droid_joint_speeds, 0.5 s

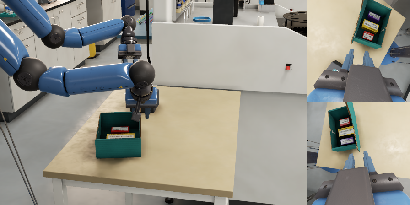R joints 7 32 66 38 -101 -90, 614 -147 205, -1 61 -79, 100 -1 -2, 29. L joints 20 29 71 36 -108 -92, 585 272 208, 4 -58 -81, -99 -15 6, 30. Torso joints 803. Base. Camera 590 -1428 746, 5 93 -37, 100 -6 -1

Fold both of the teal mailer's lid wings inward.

[0.00, -0.01, 0.02, 0.00, -0.01, 0.01, 0.70, -0.09, 0.25, -0.48, -0.01, 0.13, -0.29, 0.68, 0.000, 0.000, 0.000, 0.000]
